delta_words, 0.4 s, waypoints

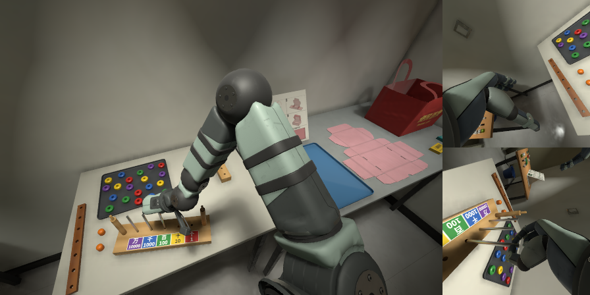R -212 556 310, -15 89 44, -98 -9 -15, 0, tips 15 29 91, 16 45 92, 5 38 53, -9 36 47. L -528 403 119, 0 100 -1, 72 0 -70, 81, tips 13 10 103, 18 -89 104, 3 -89 105, -11 -90 102. Base. Head -38 42. Camera 710, 0 67 74, 100 0 0

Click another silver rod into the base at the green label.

R left 2 down 1 near 2 tipaway 0 open 1t501506497i501494497m500499501r500499501 L right 1 up 1 away 1 cw 1 B500500500
